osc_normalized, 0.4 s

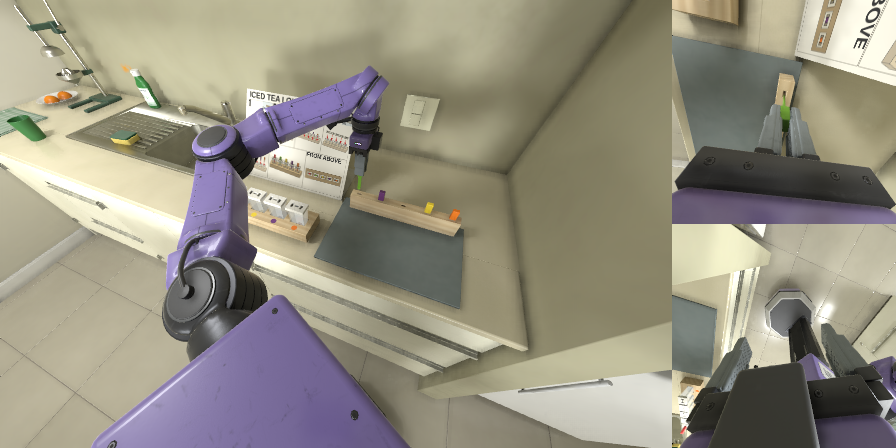R 328 -233 319, 0 0 -100, -57 -82 0, 94. L 533 401 163, 0 -1 -100, 91 41 0, 12. Head 46 50. Camera 104 56 563, 44 47 -77, 72 -69 0

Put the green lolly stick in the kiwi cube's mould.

[0.000, 0.000, 0.000, 0.000, 0.000, 0.000, -1.00, -0.104, 0.089, 0.085, 0.000, 0.000, 0.000, 0.83, 0.000, 0.000]
